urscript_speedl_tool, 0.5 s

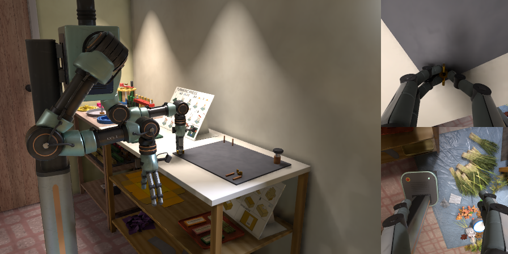R -138 528 1037, 3 100 -5, 43 -6 -90, 126, tips 0 -75 146, 12 74 147, -12 74 147. L -50 581 1615, 0 100 0, 11 0 -99, 9, tips 0 14 145, 12 -13 146, -12 -11 146. Base. Camera 1426, 0 27 96, 100 -1 0

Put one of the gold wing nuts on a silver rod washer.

speedl(in_tool([0.000, 0.000, 0.000, 0.00, 0.00, 0.00]), a=5) # right
rq_move(0) # right
set_thumb([0.000, 0.000, 0.000]) # right
set_index([0.000, 0.000, 0.000]) # right
set_middle([0.000, 0.000, 0.000]) # right
speedl(in_tool([-0.028, -0.041, -0.078, 0.00, 0.00, -0.22]), a=5) # left
rq_move(255) # left
set_thumb([0.000, 0.000, 0.000]) # left
set_index([0.000, 0.000, 0.000]) # left
set_middle([0.000, 0.000, 0.000]) # left
set_base([0.000, 0.000, 0.000])
